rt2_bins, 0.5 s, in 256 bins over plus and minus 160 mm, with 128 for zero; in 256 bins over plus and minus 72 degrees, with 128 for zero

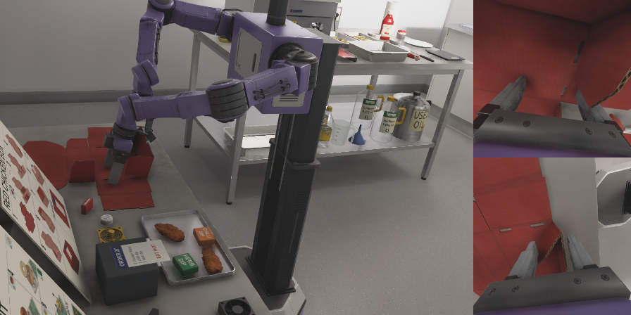R 464 -40 897, 9 0 -100, -100 1 -9, 56. L 567 123 858, 26 -1 -97, 2 100 0, 94. Base. Camera 755 1462 1603, -36 -82 -44, -93 34 13

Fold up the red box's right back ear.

0 152 73 140 128 129 99 255 128 128 128 128 128 128 1 128 128 128
